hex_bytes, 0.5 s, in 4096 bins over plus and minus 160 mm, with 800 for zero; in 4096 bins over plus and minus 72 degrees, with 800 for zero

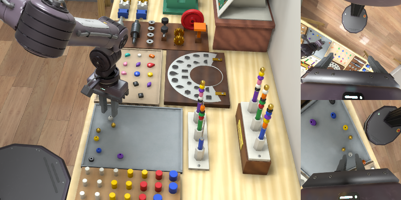R -106 881 873, 0 100 0, -89 0 46, 25. L -278 509 1105, 0 100 0, -42 0 91, 110. Base. Camera 922, 1 69 72, 100 -2 0

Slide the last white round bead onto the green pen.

7F27F2806800800800C4A800800800800800800000800800800
